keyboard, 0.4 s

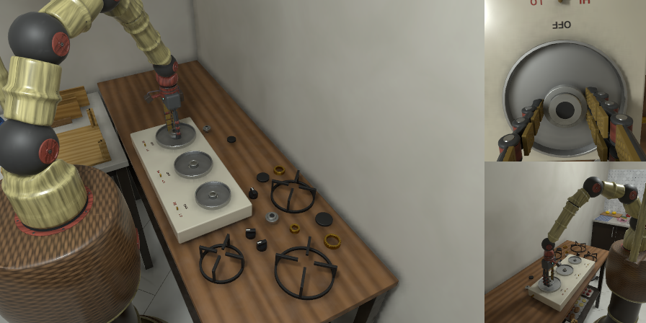R -272 903 1234, 0 100 0, -45 0 89, 52. Base. Camera 1008, -1 66 76, 100 1 0

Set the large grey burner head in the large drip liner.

> z15
